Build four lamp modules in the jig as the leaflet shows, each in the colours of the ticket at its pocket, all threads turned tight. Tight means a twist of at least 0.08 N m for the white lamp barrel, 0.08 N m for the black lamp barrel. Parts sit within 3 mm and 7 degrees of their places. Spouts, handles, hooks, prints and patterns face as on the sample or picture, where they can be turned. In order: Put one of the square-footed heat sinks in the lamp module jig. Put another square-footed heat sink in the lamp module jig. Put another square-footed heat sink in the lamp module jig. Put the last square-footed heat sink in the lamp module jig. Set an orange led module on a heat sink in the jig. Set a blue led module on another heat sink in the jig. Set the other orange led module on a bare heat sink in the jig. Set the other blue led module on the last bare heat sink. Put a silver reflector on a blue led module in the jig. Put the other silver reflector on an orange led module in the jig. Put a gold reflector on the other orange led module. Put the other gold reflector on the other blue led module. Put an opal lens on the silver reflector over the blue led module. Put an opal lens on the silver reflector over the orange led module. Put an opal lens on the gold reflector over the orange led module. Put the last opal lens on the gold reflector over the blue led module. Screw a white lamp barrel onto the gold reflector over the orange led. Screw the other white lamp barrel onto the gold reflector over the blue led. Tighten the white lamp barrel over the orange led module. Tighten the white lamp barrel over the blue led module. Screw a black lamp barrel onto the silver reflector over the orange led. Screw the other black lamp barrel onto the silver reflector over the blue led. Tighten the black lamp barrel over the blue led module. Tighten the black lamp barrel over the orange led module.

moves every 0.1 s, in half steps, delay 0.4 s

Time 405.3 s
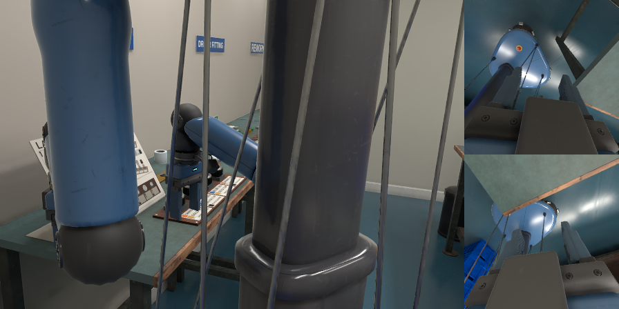C515 R476601474500600500560500580062e539562430 L423601427500600500510500600062e456560356

B502558417
B501558417
B501557417
B502557417
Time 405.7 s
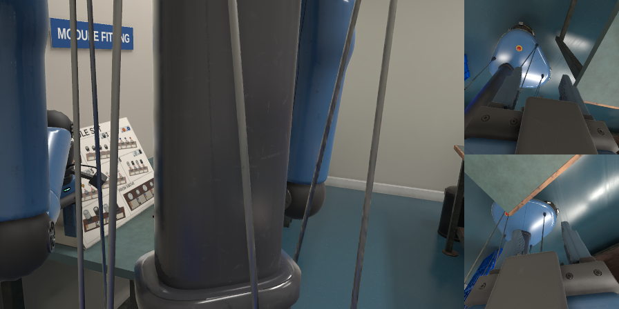C515 R477601468500600500578500563062e527562409 L414601435500600500534500594062e428560358

B502556418
B501555419
B501554422
B501552425
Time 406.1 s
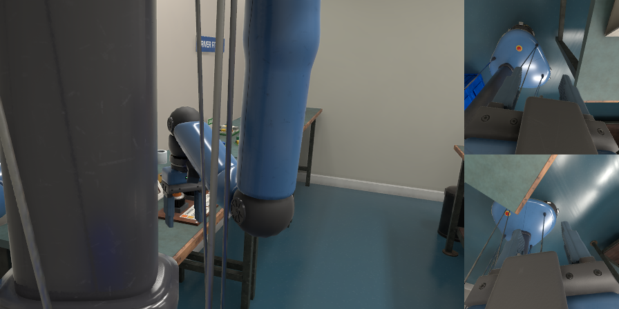C515 R476601461500600500591500541062e509562392 L407601445500600500557500582062e401560368

B501550428
B501547431
B501544435
B500541440
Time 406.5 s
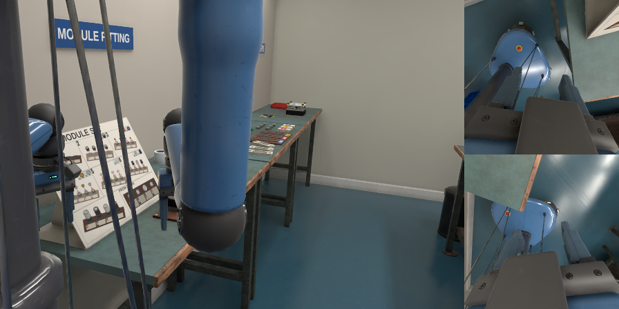C515 R473601456500600500598500518062e489562380 L403601457500600500575500566062e378560383

B500538445
B500535449
B500531454
B499527461
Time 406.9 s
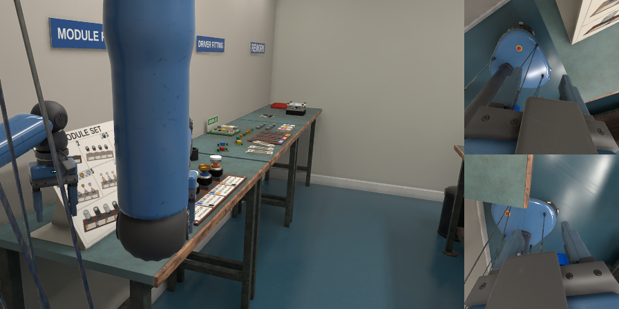C515 R470601451500600500600500498062e471562374 L401601467500600500587500550062e363560399

B499523467
B499519472
B500515478
B500510485
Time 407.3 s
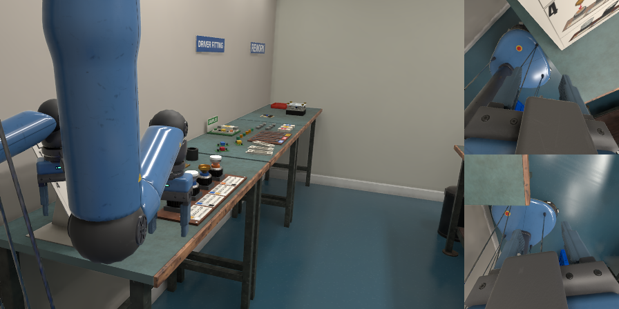C515 R468601449500600500599500484062e457562372 L402601474500600500593500537062e354560412

B500506492
hold
hold
hold
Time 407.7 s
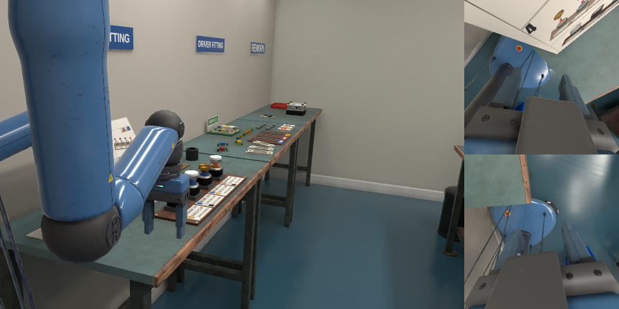C515 R467601448500600500597500477062e451562372 L402601477500600500595500531062e350560419

hold
hold
hold
L503490506504500500500
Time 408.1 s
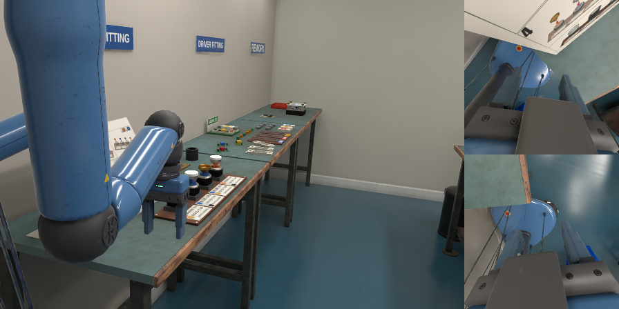C515 R467602447500600500597500477062e450562372 L403601477500600500595500530062e350560419

L505478515510502503500
L509462528519506507500
L511448541525508508500
L508440553530508508500
